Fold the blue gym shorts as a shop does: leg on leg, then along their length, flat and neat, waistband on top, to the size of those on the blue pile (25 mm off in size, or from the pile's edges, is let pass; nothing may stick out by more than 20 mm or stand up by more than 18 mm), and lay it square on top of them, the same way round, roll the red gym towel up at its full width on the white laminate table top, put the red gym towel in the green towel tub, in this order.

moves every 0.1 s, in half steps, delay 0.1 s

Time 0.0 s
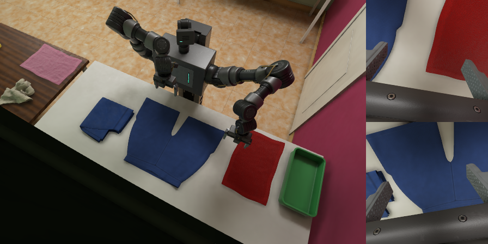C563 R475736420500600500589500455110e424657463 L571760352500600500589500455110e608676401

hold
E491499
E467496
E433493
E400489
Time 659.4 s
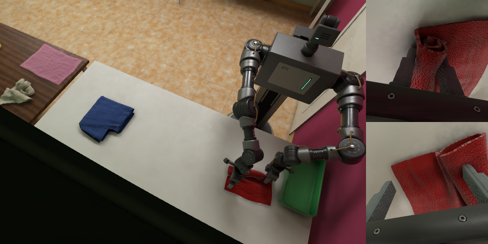C563 R573808310493599485544517588100e578718380 L626814310484594469458465416032e688715323

R511460504493500504500
R519452524487500506500e421452522
R527456549486500507500e408460531 Le498502501
R535466570484500508500
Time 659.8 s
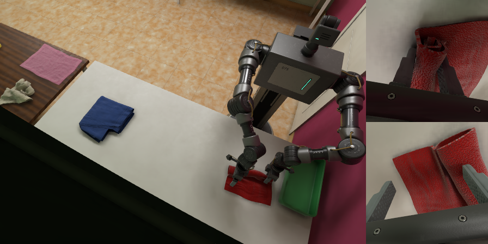C563 R577800315489597478543525587100e564709383 L626814310485594469458465416032e688715323

R540482580486500507500
R533496562491500504500
R516500528
hold
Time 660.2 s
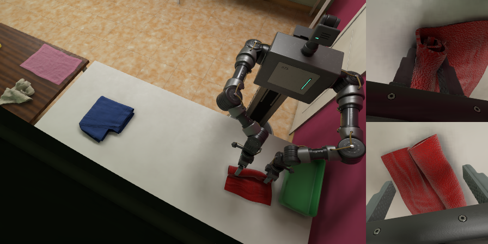C563 R582797326485594470542533584100e555707387 L626814311485594469458465416032e688715323

hold
hold
R499500503
hold
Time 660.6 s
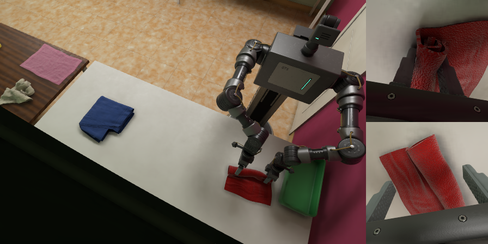C563 R582797326485595471542533585100e555707387 L626814311485594469458465416032e688715323

R500502500500500500497
R498520496498500501500
R496546491
R495558489498500501500
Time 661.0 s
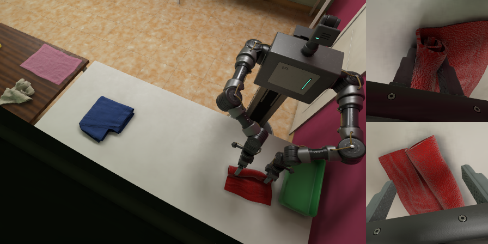C563 R582802326485594470542533584097e556710387 L626814311485594469458465416032e688715323

R495554489498500501495
R496542491
R496532493500500500484
R497522495502500499500
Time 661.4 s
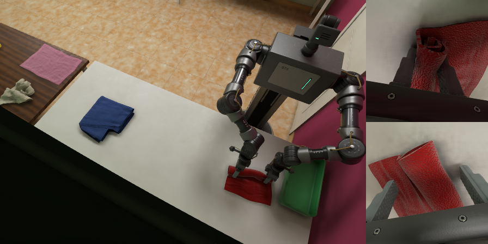C563 R581811324485594470542534584078e558717386 L626814311485594469458465416032e688715323

R496514493505500497481
R497508495
R500506500502500499490
R502504504496500502490
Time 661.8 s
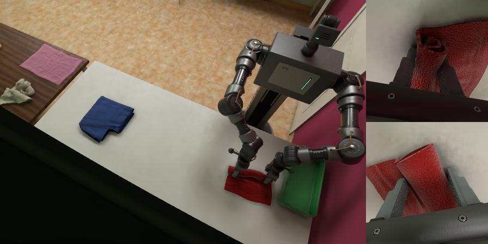C563 R581813323486595472543531585053e559718386 L626814310485594469458465416032e688715323

R503504505494500501490
R503504505494500501490
R503504505498500501490
hold
